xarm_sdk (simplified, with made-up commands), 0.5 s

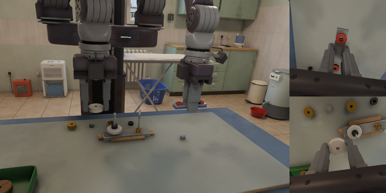R 475 -58 110, -1 -1 -100, 0 100 -1, 39. L 488 198 102, 0 0 -100, 100 1 0, 19. Base. Camera 952 -72 308, -90 26 -34, 26 96 6
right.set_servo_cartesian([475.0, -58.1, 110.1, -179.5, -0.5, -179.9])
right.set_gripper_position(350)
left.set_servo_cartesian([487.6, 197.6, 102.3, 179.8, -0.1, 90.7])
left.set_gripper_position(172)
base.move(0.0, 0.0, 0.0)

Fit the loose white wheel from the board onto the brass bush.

right.set_servo_cartesian([484.6, 51.5, 119.5, -180.0, -0.4, -179.9])
right.set_gripper_position(261)
left.set_servo_cartesian([487.0, 197.9, 102.5, 179.8, 0.0, 90.7])
left.set_gripper_position(0)
base.move(0.1, -0.1, 0.0)
